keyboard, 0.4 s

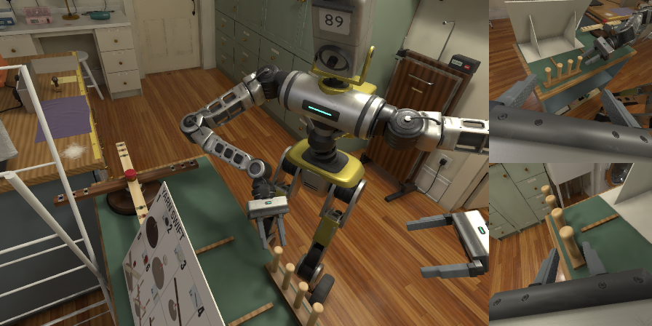R 112 673 489, 20 53 -82, -97 0 -23, 41. L 382 498 363, -86 49 15, 21 7 97, 110. Base. Camera 783, 3 63 78, 100 -5 0

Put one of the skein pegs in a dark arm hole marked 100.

R> d4 f11 s15
